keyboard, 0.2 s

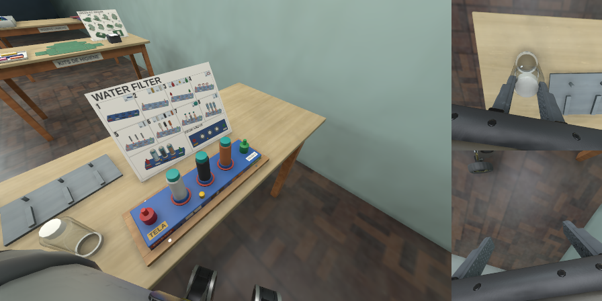R 491 236 89, 0 100 1, 17 -1 98, 110. L -746 329 179, 0 100 0, 83 0 55, 35. Base. Head 15 46. Camera 464, 0 72 70, 100 0 0

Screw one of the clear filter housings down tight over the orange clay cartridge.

L> d1 r2 x8
